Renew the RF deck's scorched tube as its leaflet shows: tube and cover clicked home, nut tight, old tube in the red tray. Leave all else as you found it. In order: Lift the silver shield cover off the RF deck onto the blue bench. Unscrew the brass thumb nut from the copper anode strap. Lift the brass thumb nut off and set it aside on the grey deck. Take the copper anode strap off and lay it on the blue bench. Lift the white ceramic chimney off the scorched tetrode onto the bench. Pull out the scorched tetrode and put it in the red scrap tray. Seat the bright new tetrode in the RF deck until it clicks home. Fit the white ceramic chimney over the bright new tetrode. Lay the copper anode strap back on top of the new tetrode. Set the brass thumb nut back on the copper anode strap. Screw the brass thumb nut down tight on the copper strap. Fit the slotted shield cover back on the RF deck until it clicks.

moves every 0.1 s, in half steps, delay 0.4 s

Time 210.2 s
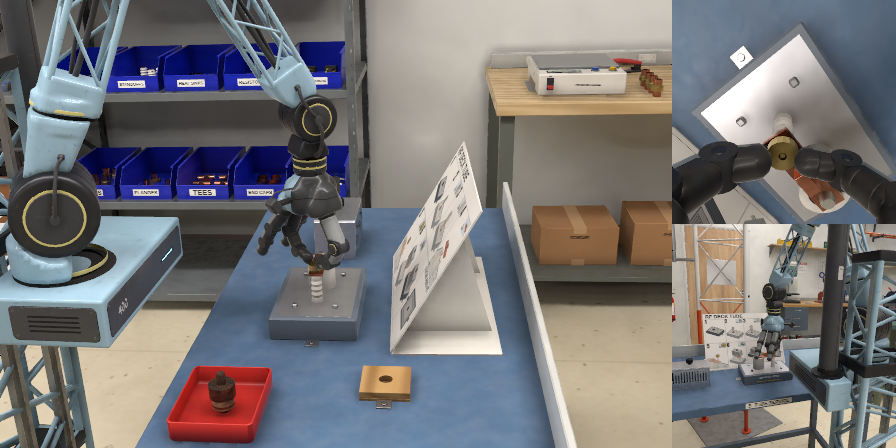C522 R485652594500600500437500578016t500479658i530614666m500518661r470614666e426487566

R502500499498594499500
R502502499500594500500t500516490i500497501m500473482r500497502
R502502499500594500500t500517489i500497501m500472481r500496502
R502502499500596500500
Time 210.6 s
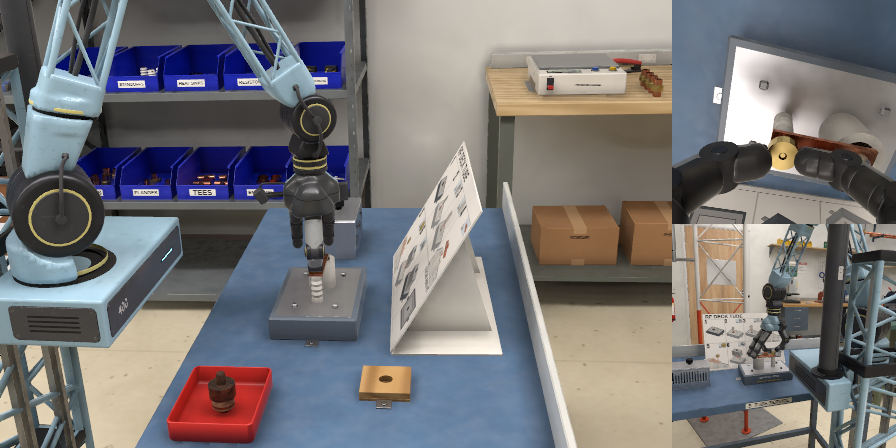C522 R485652594500600500503500600016t500479658i530606671m500518661r470608670e425487570

R501500498498596499500t500518489i500498501m500471480r500496502
R501500496498594499500e488502528
R501500496500594500500t500519488i500497502m500470479r500497501
R501500496501594498500
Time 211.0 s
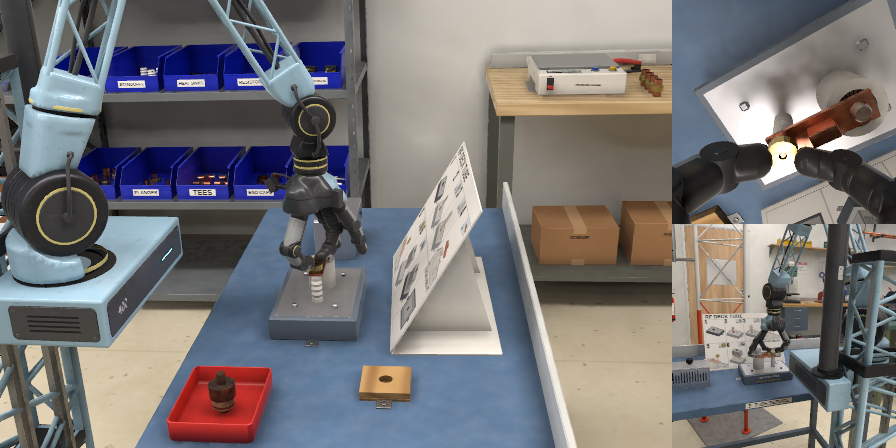C522 R486652594499600500567500574016t500479659i530602672m500518661r470604672e423488574

R499500496498594499500i500497502m500469478r500497501
R499500498498594499500t500520487i500497501m500468477r500498501
R499500498500594500500
R499500498500596500500i500497501r500497502e487506532
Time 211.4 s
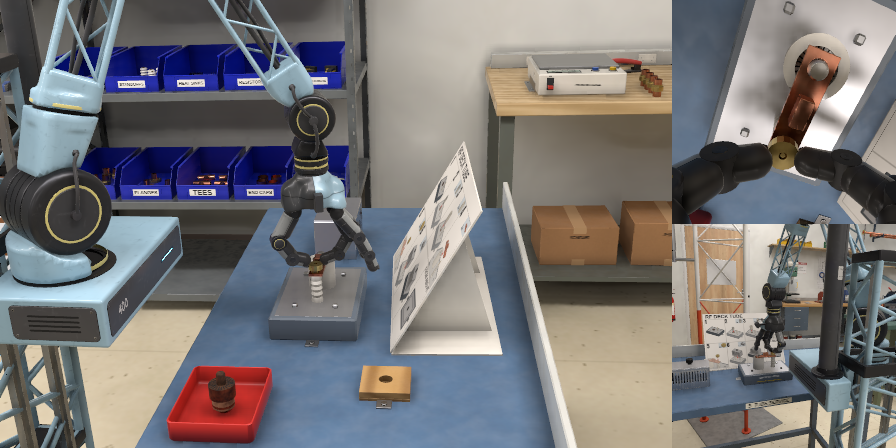C522 R486652594499600500599501513016t500479659i530600673m500518661r470600674e421488579

R499500498498598499500
R497500497498598499500
R497500497498598499500
R496500499498600501500
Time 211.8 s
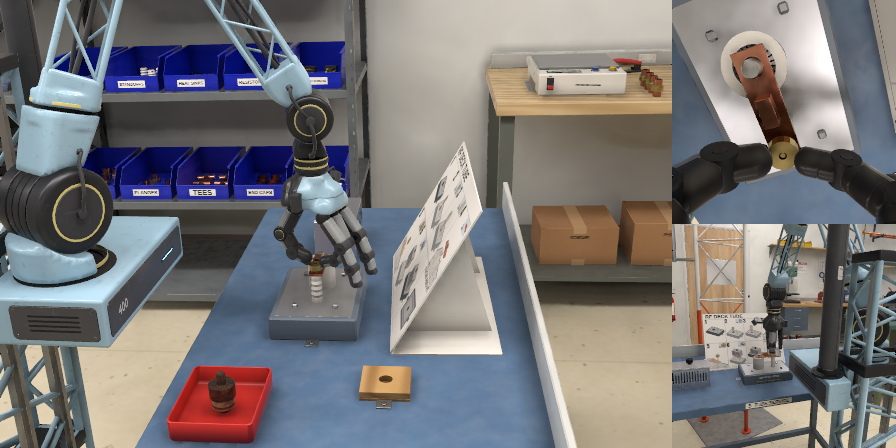C522 R486652594500600501584501445015t500479659i530597675m500518661r470597675e419489584

R496502499498600501500
R496502499498600499500t500519488m500469478e482516551
R496502499498602499500
R498502501498600501500m500470479
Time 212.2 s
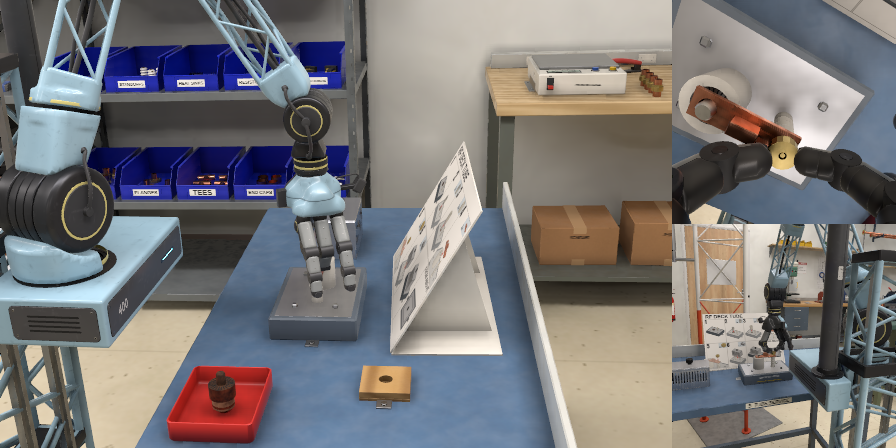C522 R486652593500600501525501403015t500479659i530595676m500518661r470595676e416490591

R498502501498582501500t500518488
R498502501498560501500m500471480
R498502501500534500500
hold
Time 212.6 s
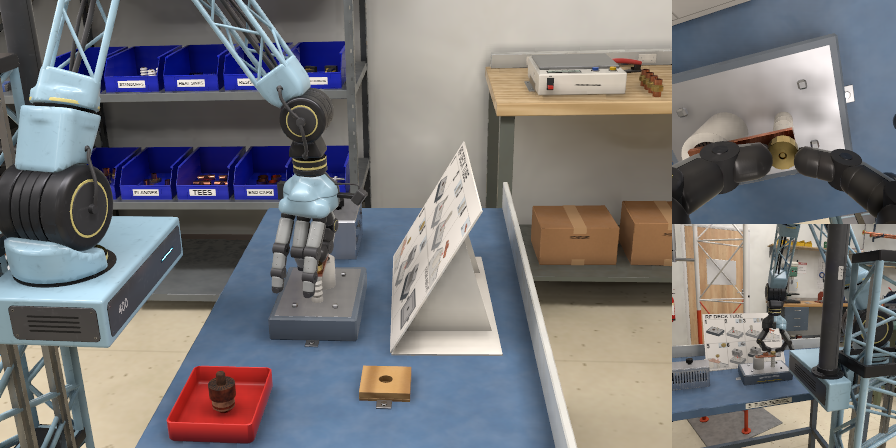C522 R486652593501600501453501412015t500479659i530595676m500518661r470595676e413493600

hold
R500500500t500513492m500478487
R500500500499504502500t500504498m500493497
R500496500t500499500m500500501
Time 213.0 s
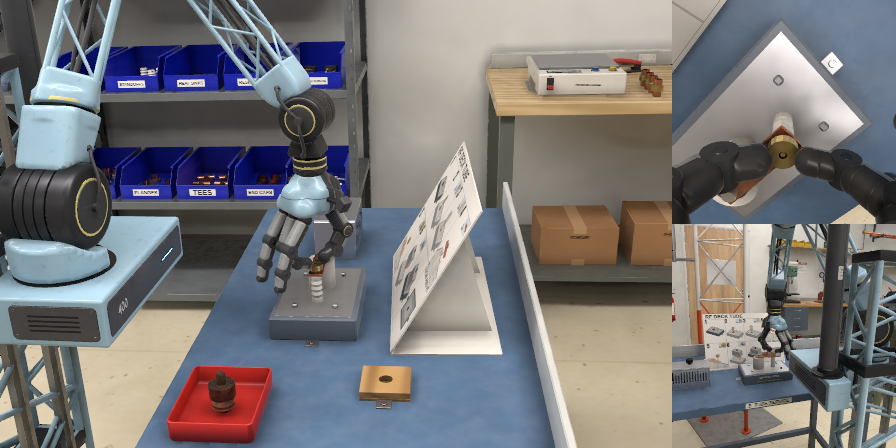C522 R485652593500600500419500441016t500479659i530595676m500518661r470595676e411495607

R500492500500502500500m500501500
R499480502t500499500
R500470508500498500500t500498500m500502499
R504472540498490499500t500496500i500513493m500504499r500513493
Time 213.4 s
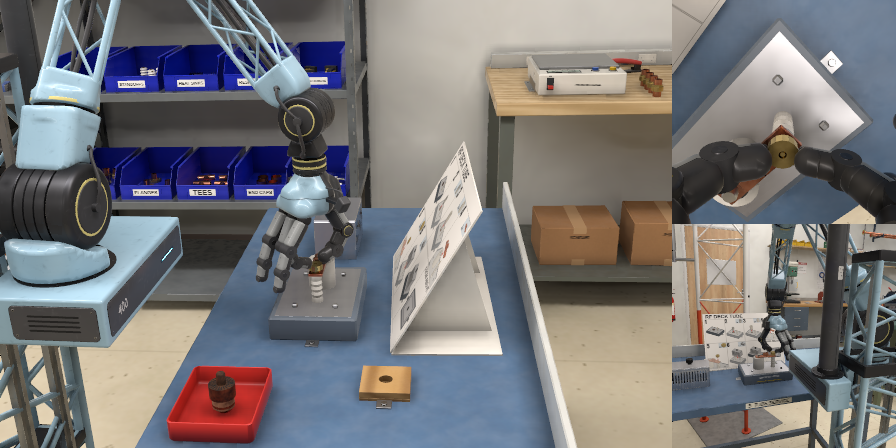C522 R485652593500600500419500442016t500479659i530595676m500518662r470595676e411496607

R507480574496482499500t500494499i500520489m500507499r500519489e470510527
R509492596496476499500t500491499i500520488m500509499r500520488e476518541
R512500601499472498500t500491499i500517488m500510499r500518488e484522543
R512504601499472498500t500493500i500511491r500512491e490522543
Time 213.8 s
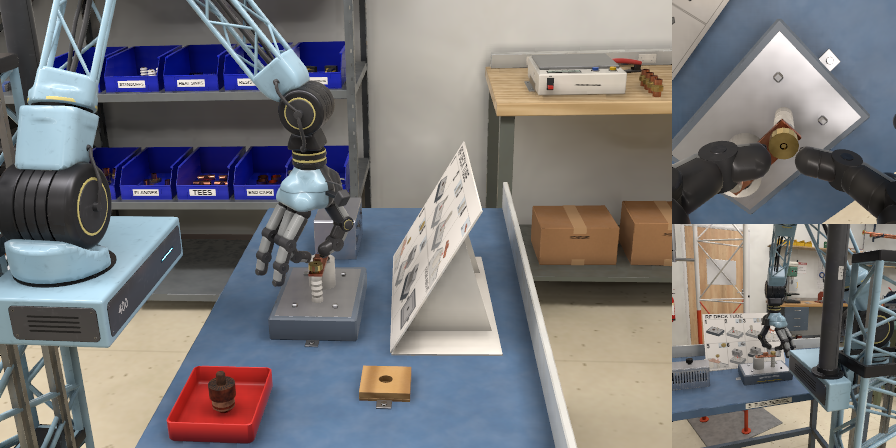C522 R485648594500600500419500442018t500478659i530595676m500519662r470595676e408494605

R511504605499472498500i500508494r500508493e491524541
R511504605499472498500e493524540
R510504602499474498500i500502498
R509504602499474498500r500502499
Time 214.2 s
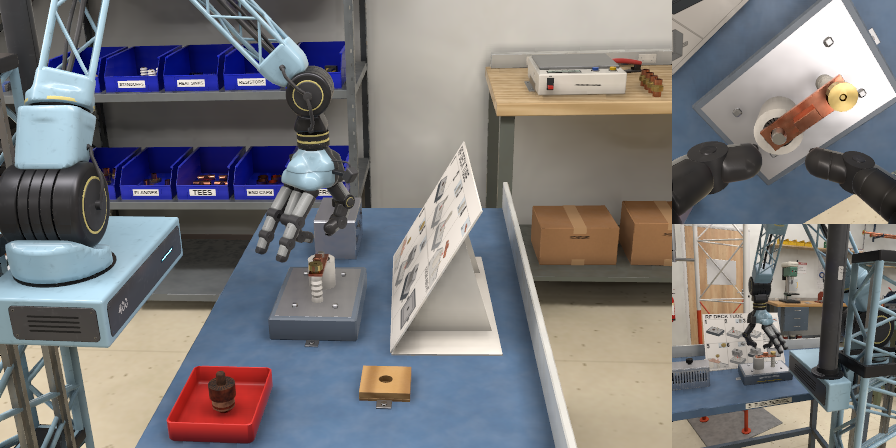C522 R487646612501600498429499429034t500470658i530616664m500528660r470616664e402497613

R509504602501472498500
R511506603501472498500i500505496
R512504601501474496500i500505496
R509506602499474496500
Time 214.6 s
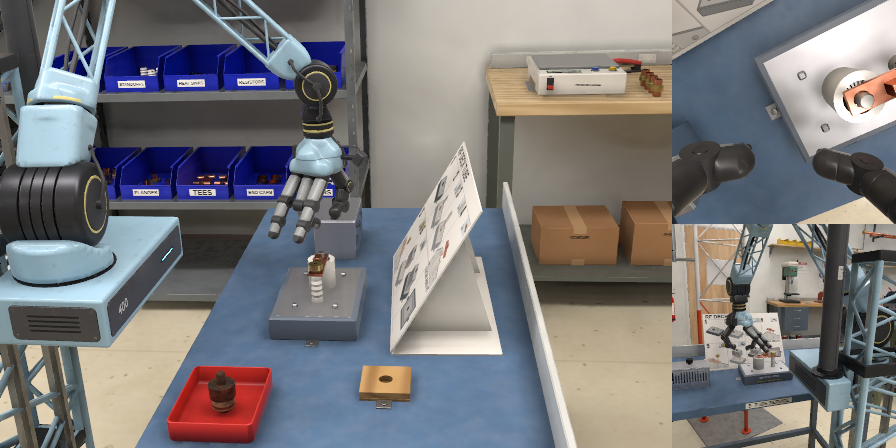C522 R490647634503600496445498416042t500466658i530625657m500532660r470624658e400503622

R510504602499472496500i500502498
R512504601501472496500
R511504596501476498500
R508504577501480498500e504532530
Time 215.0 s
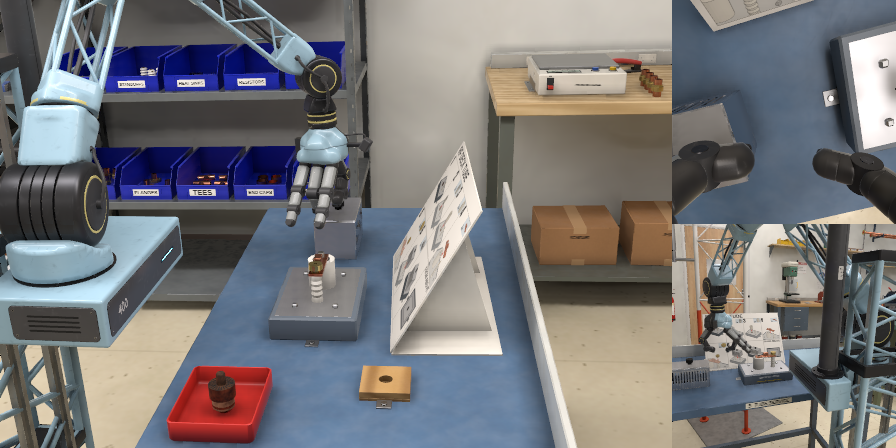C522 R492648657506600495463498407042t500466658i530623659m500532660r470625657e400509631

R506504555501484498500
R501502527
hold
hold
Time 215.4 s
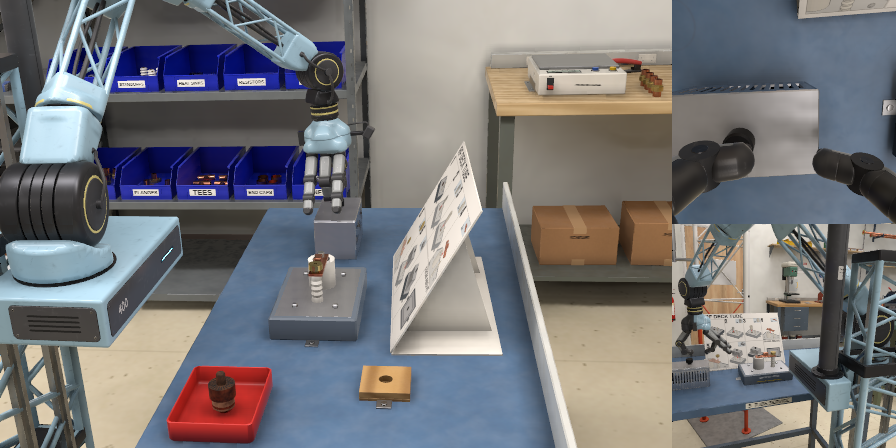C522 R494649678509599495482497402042t500466658i530624657m500532660r470625657e401517639

hold
hold
R500520500t500503500m500498500
R502538499t500506500m500495500
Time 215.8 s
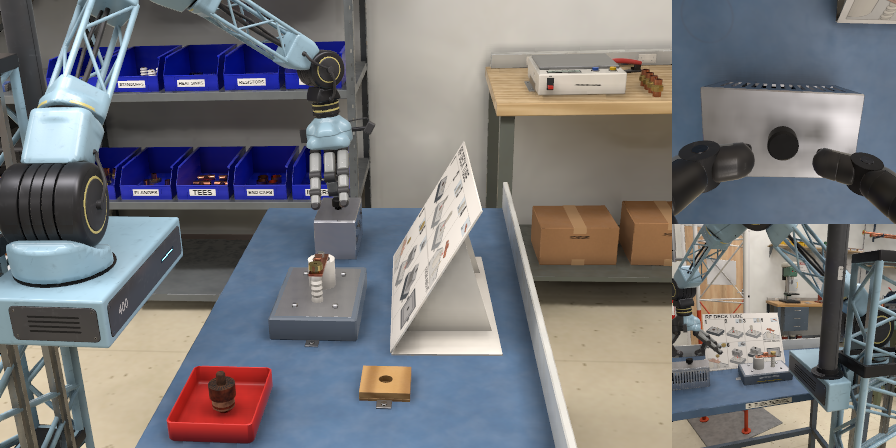C522 R495649686510599495489497401042t500466658i530625657m500532660r470625657e402520642

R502542499
R501530498t500505500m500495500
R498516499m500495500
R500508500t500503500m500495500
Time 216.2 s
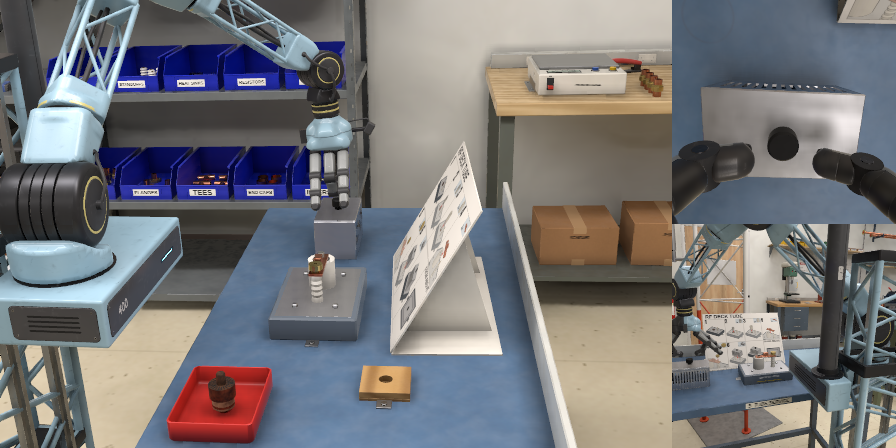C522 R495651686510599496489497401042t500466658i530625657m500532660r470625657e402521642

Rm500495500
Rt500503499m500500501
Rt500504500m500501500
hold
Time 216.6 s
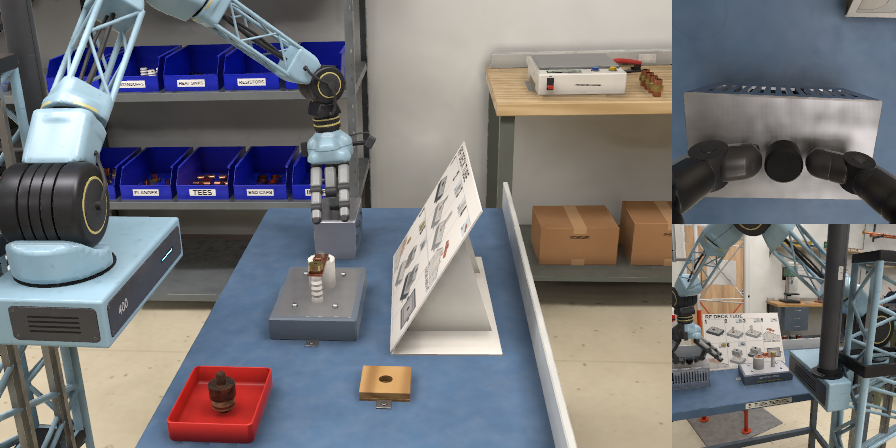C522 R495658686510599496489497401030t500472658i530625657m500526660r470625657e404524645

Rt500503498i500499501m500491496r500498501
Rt500511493i500494505m500477488r500495504e511490491
Rt500518488i500493506m500467479r500493506e522482479
Rt500520488i500493506m500467478r500492506e528478474
Rt500521488i500492506m500467479r500492506e530480473
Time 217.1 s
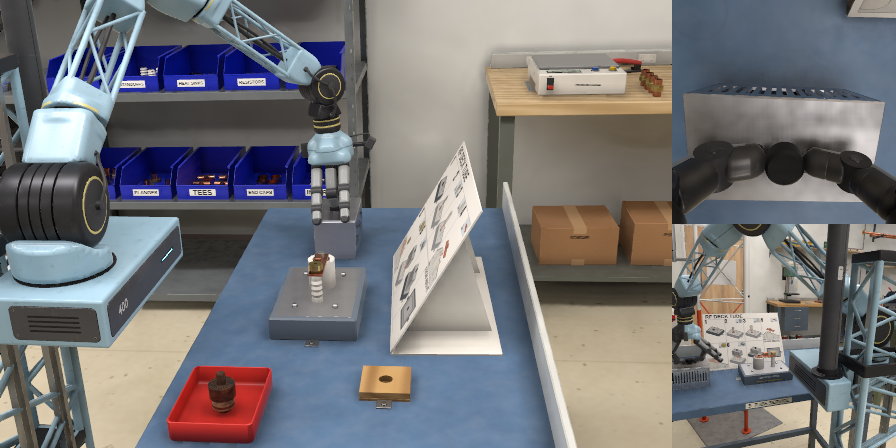C522 R495658686510599496489497401026t500475658i530625657m500524660r470625657e404524645

Ri500492506r500492506e530480473
Ri500492506r500492505e528482472
Ri500492505r500492505e528482474
Ri500492505r500492505e530484475
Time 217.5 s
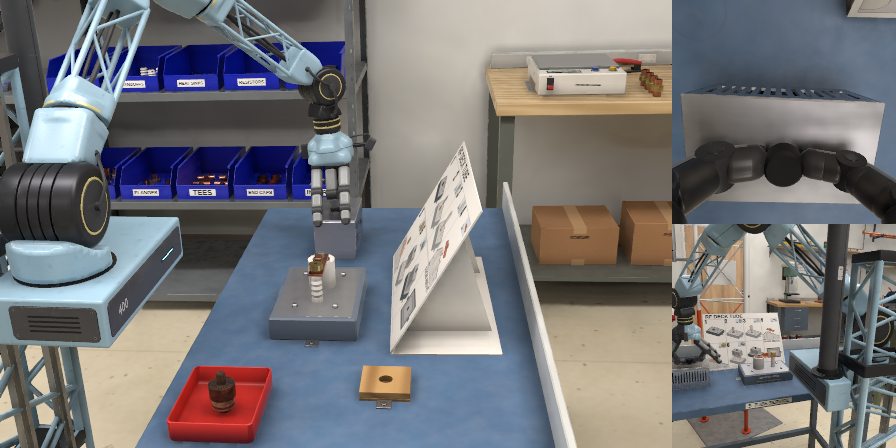C522 R495658686510599496489497401021t500476657i530619662m500521659r470618662e408521641

Rr500492505
R498496499500498500500i500494503r500492505e511492489
R498490499r500492504e505492489
R501478498i500495502e497488489
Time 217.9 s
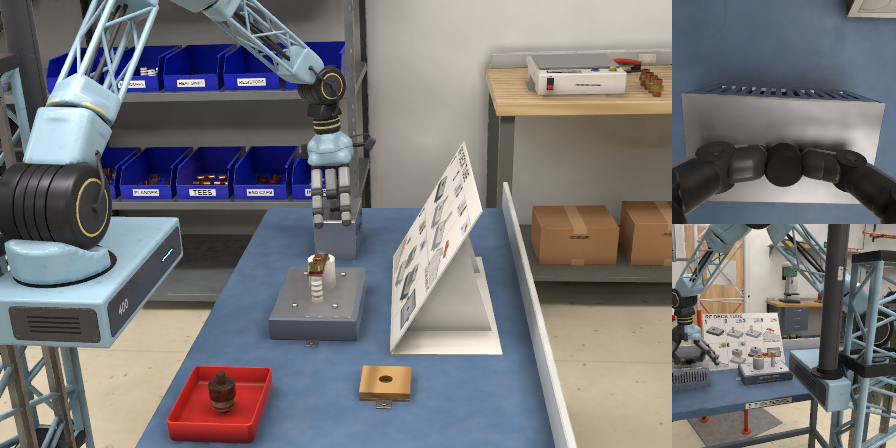C522 R495658686510599496489497401020t500477657i530610669m500521659r470608669e414518636

R498462485i500495502e489478478
R495444457i500495502r500497501
R493440428
R491444411
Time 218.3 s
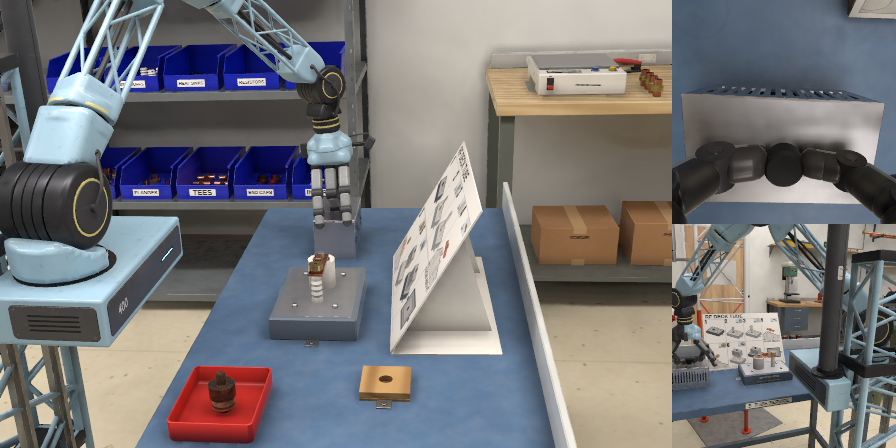C522 R495658686510599496490497401020t500477657i530601673m500521659r470599675e417516633

R488452406
R489452402500502500500
R489452402
R489452402
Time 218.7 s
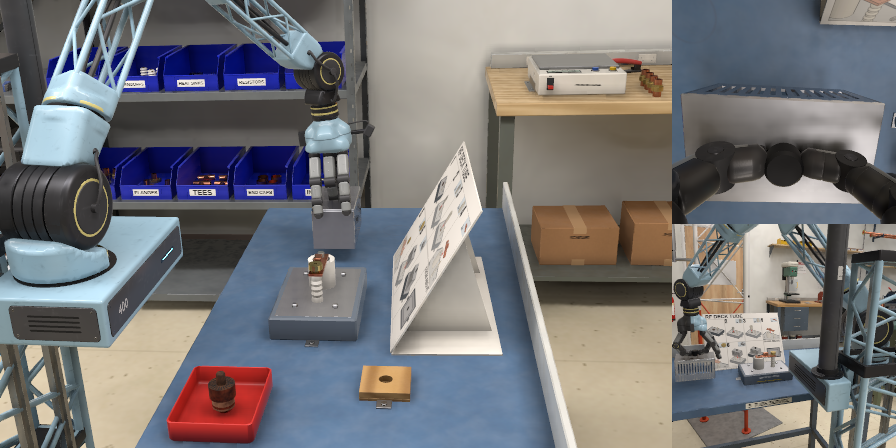C522 R495648677510599496489497401020t500477657i530596676m500521659r470595676e414508625

R491454402
R491454402
R491456402
R490460400
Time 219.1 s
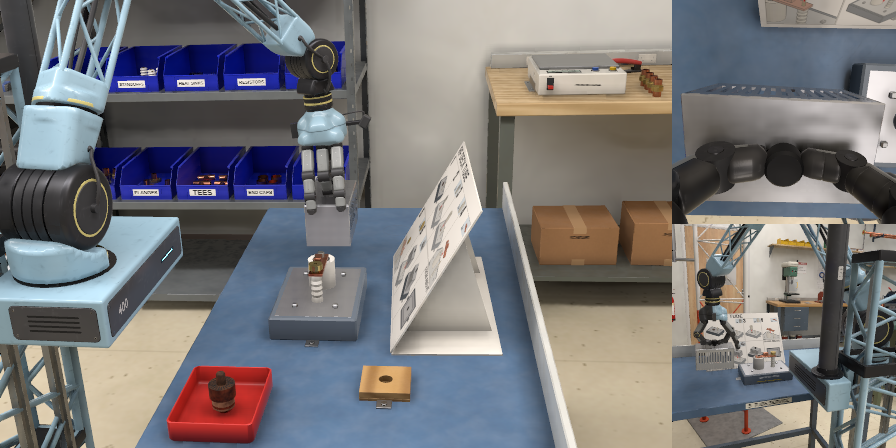C522 R492638657511599497489498401020t500477657i530595676m500521659r470594676e410497609

R489468397
R489478395
R492490394
R491502396
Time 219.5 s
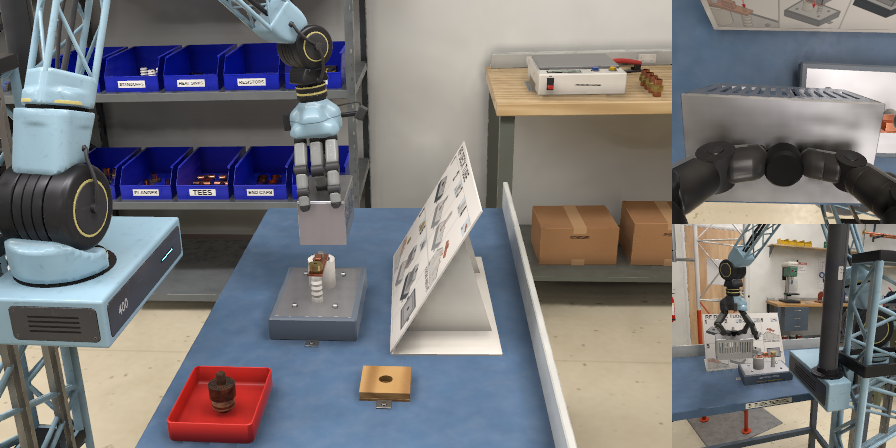C522 R490629636511599497489498401020t500477657i530595676m500521659r470594676e405488591

R492528415
R495566457
R499586489
R501578502
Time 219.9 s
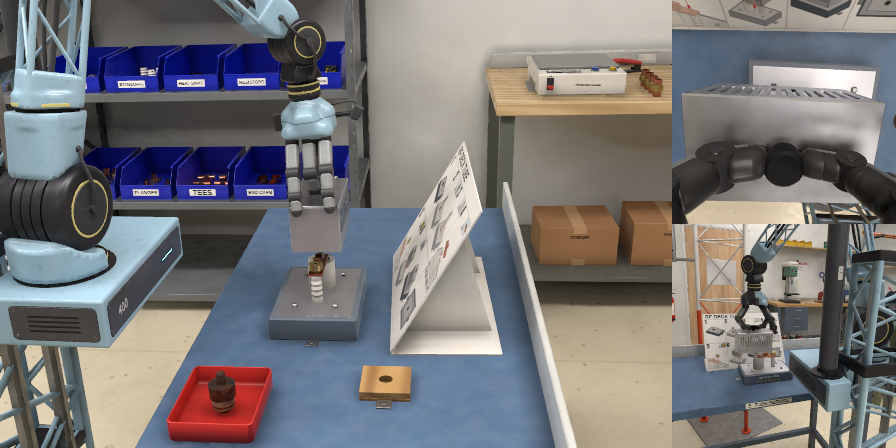C522 R488624614511599497489498401020t500477657i530595676m500521659r470594676e401483573

R499550498
R499522498
R499504502
Re496500505
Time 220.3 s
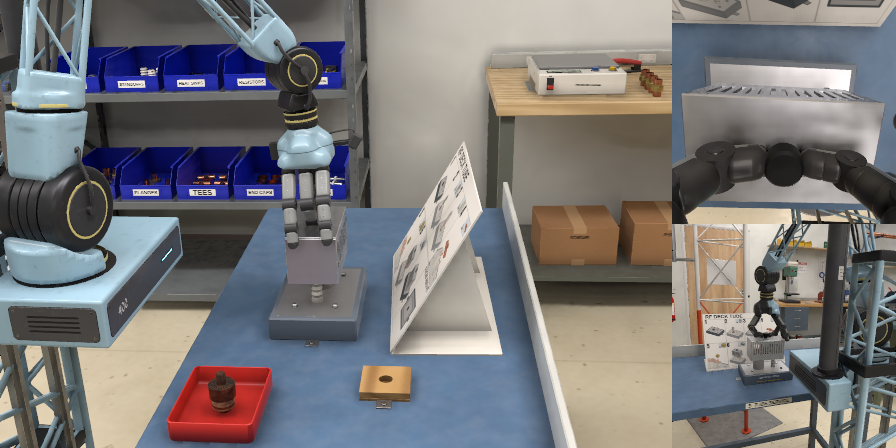C522 R487636603510599497489498401020t500477657i530595676m500521659r470594676e405484576

hold
hold
hold
R500500500501500502500
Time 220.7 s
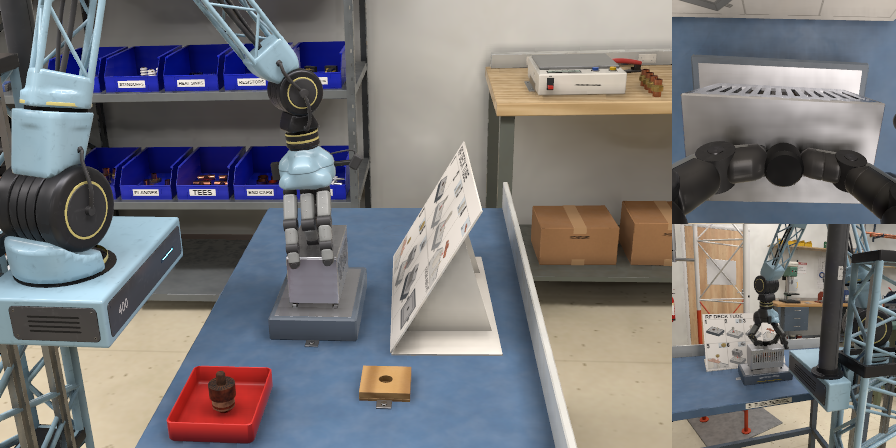C522 R487643603510599496489497401020t500477657i530595676m500521659r470594676e409486582

R501504502
R502508501501498502500
R500510500
R500510500500500500500
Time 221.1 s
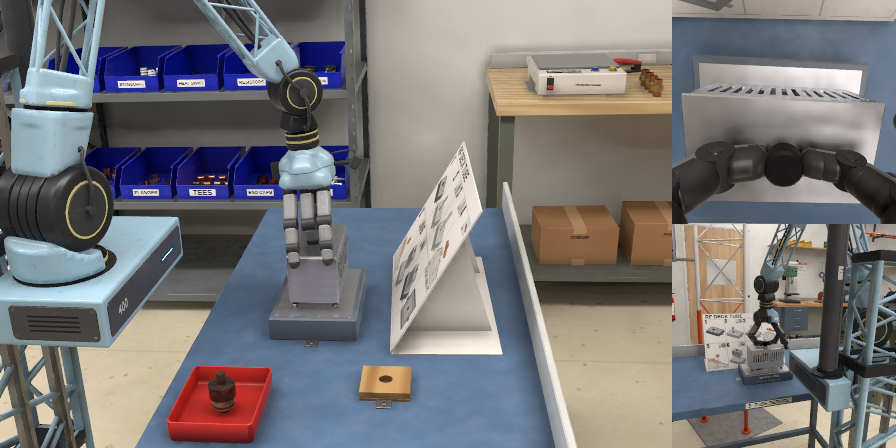C522 R487643603510599496489497401020t500477657i530595676m500521659r470594676e409486583

R500510500
R500510500
R500512500
R500518500
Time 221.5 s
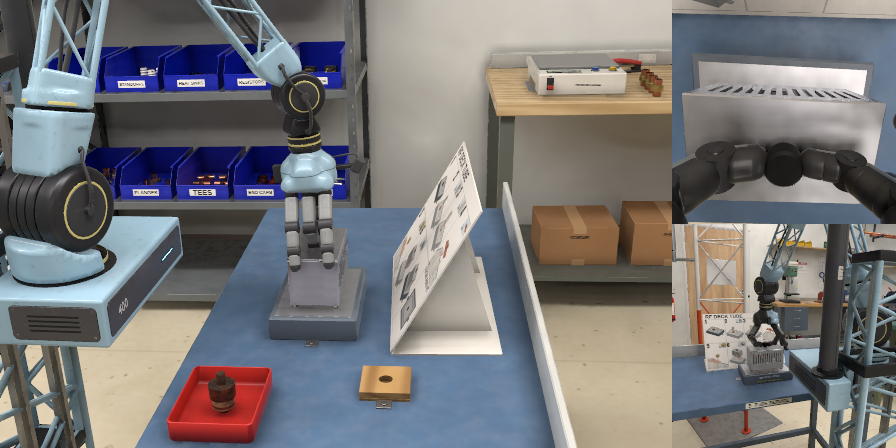C522 R487645603509600497490498401020t500477657i530595676m500521659r470594676e411487584

R500522500
R499520498
hold
hold
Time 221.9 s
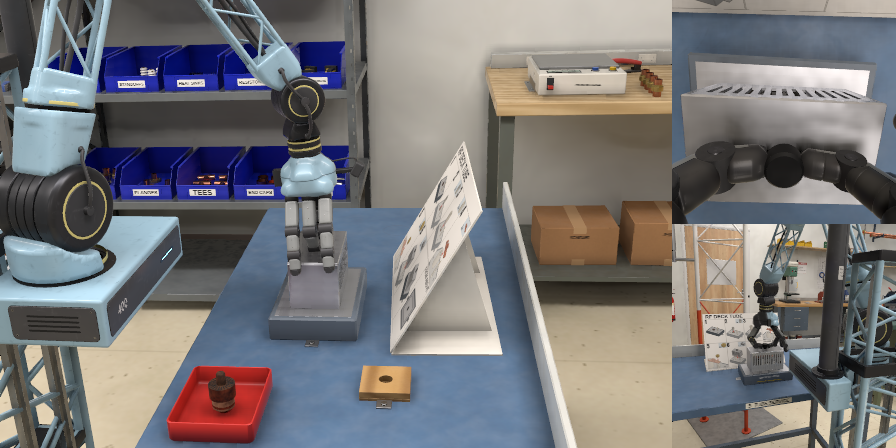C522 R487647603509600497489498401020t500477656i530595676m500521658r470594676e412487586

R501508498
R501498498
R500492500
R500490500
R501490498
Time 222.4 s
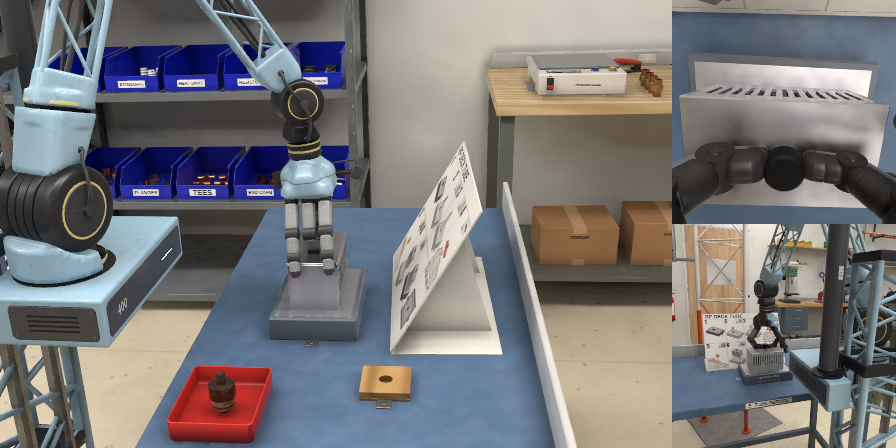C522 R487648603509600497489498401020t500477655i530595676m500521656r470594676e412488586

hold
hold
hold
R502498501t500511494m500481490
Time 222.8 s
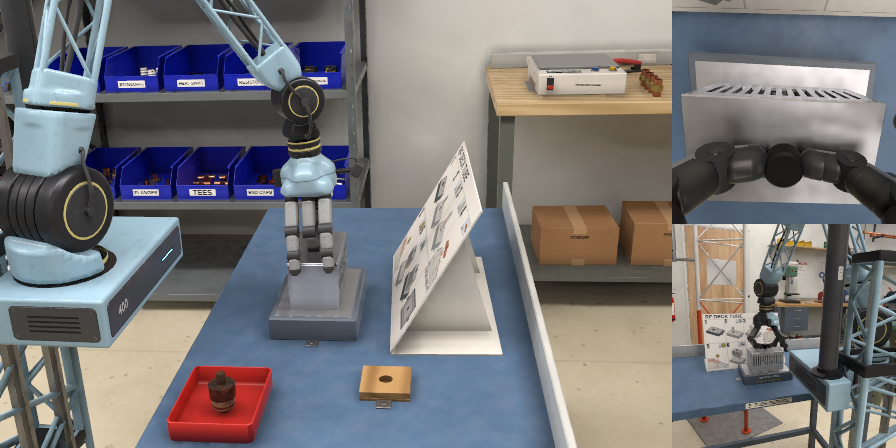C522 R487647603509600497489498401020t500477657i530595676m500520659r470594676e411487585

Rt500500499m500499500
R502496501t500499500m500499500
R500490500m500499500
R500474500t500499500m500500499
R500454500m500500499
R500434500t500495500i500502499m500504499r500502499
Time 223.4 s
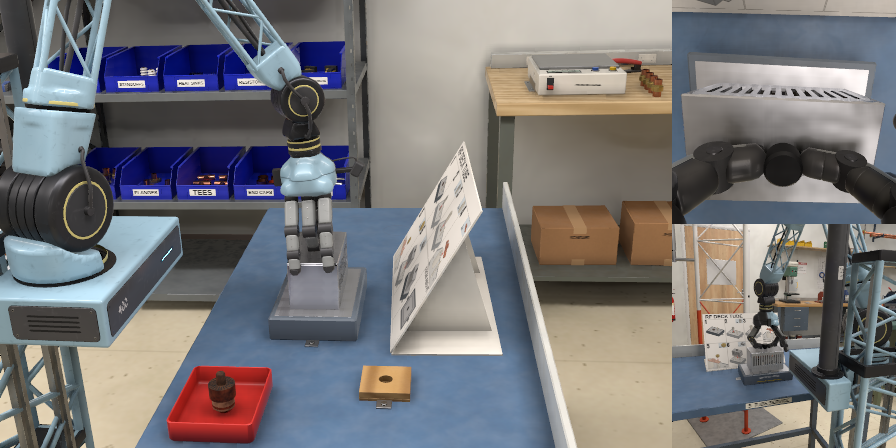C522 R487647603509600497489498401023t500475658i530595676m500521660r470594676e412487586

R500420500t500492500i500515492m500508500r500515492
R501414498t500490500i500517491m500511500r500517491
R499416498t500489505i500516490m500512504r500517490
R500430500t500488511i500515489m500512510r500515489
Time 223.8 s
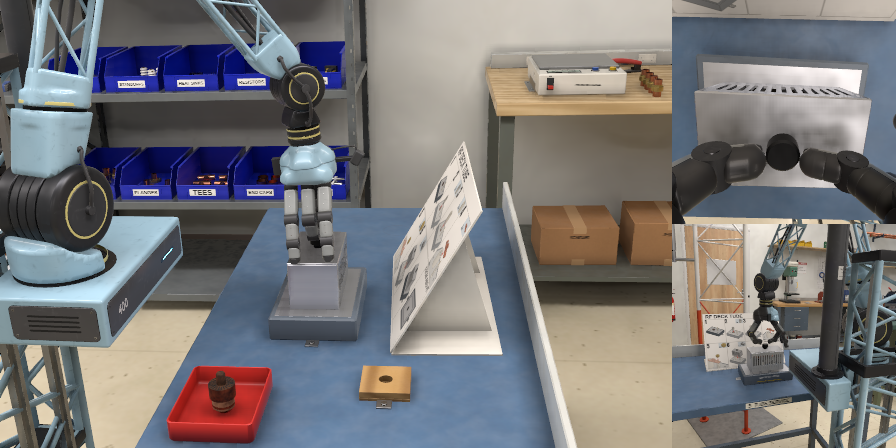C522 R487640603509600497489498401025t500474657i530595676m500522660r470594676e408486581

R500448500t500489514i500513490m500510513r500513490
R502472501t500492513m500509513r500510492
Rt500496508i500505496
R500500500r500503498
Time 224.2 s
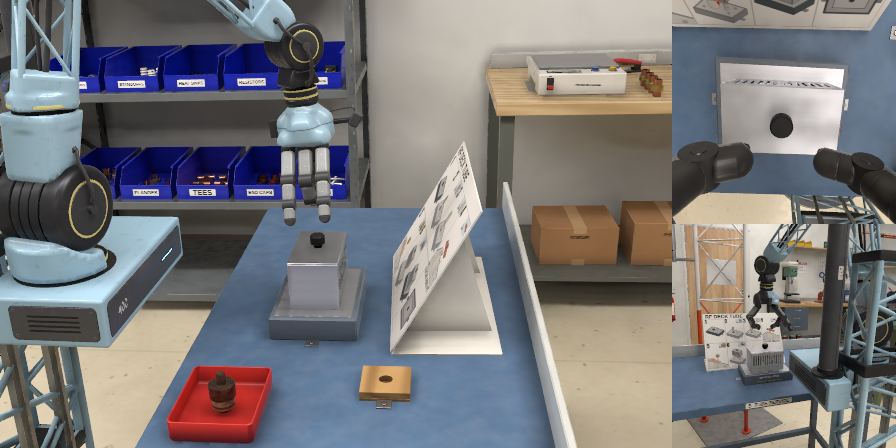C522 R487622603509600497489498401047t500463660i530612666m500534662r470611667e400482566

hold
Rr500501499
Rt500501499
Rt500500499
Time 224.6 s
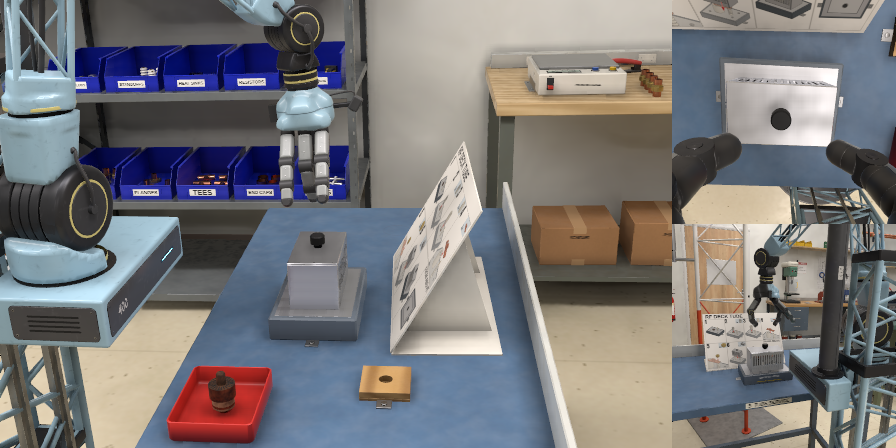C522 R487617603509600497489498401069t500453674i530624658m500546676r470623658e398481561

hold
hold
hold
hold
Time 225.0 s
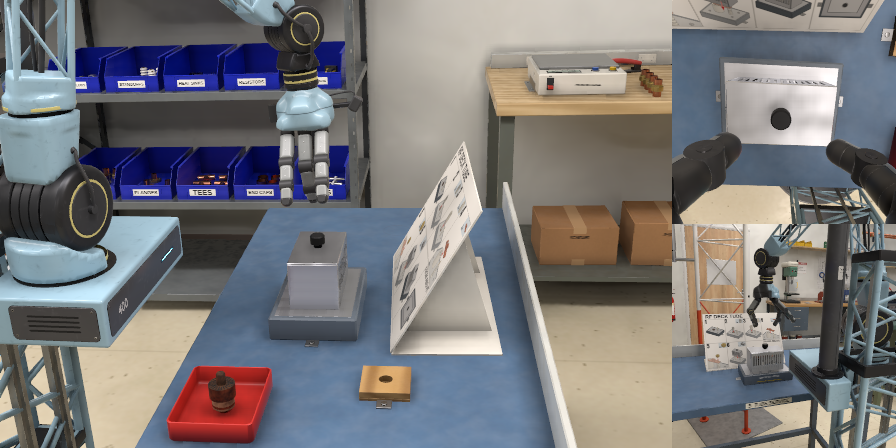C522 R487617603509600497489498401069t500453675i530624658m500546677r470624657e398481561

hold
hold
hold
hold
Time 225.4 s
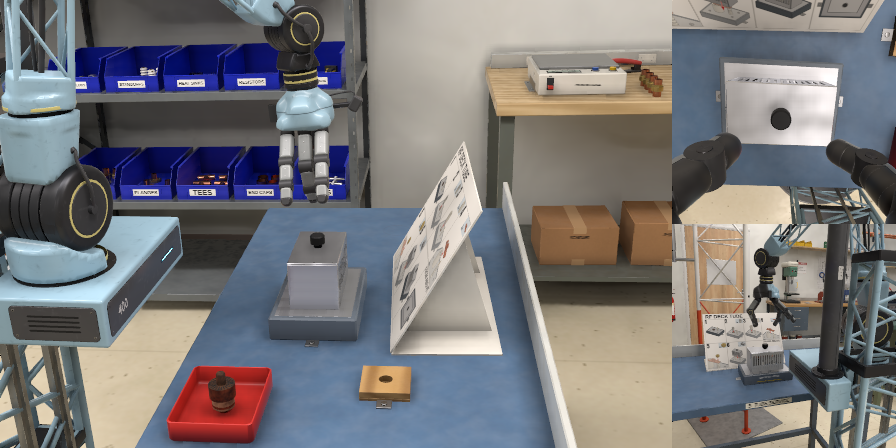C522 R487617603509600497489498401069t500453674i530624658m500546677r470624657e398481561

hold
hold
hold
hold
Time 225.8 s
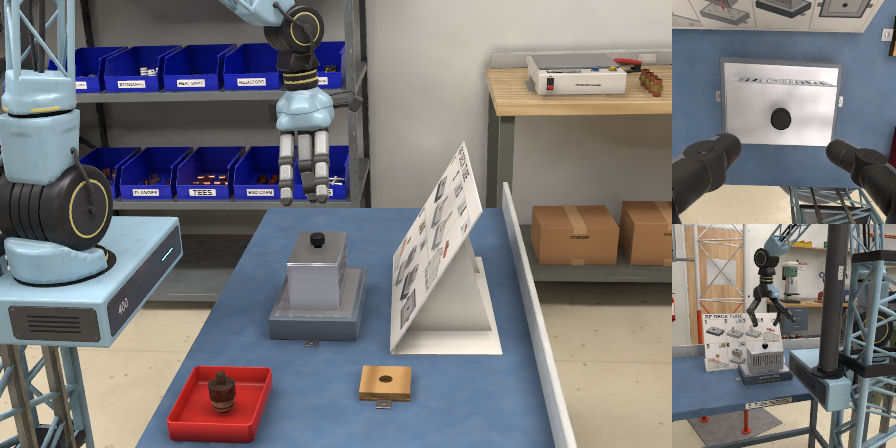C522 R487617603509600497489498401069t500453674i530624658m500546677r470624657e398481561

done
